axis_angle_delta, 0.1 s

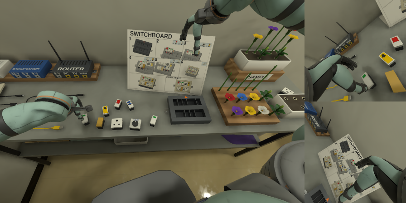R 487 -277 326, 0 0 -100, 100 0 0, 81, tips 13 -10 103, 18 89 104, 3 90 105. L 492 160 84, 0 0 -100, -99 -12 0, 54, tips 13 -7 105, 18 -73 106, 4 -74 105. Base. Camera 138 -25 551, 55 -21 -80, -30 -95 4

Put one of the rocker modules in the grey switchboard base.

right position: 0.0 0.0 0.0
left position: 0.0 0.4 -1.9; rotation: -0.09 -0.97 -0.23 0.2; gripper: 5.8; thumb: 0.0 0.3 0.0; index: 0.0 -0.1 0.0; middle: 0.0 0.0 0.0
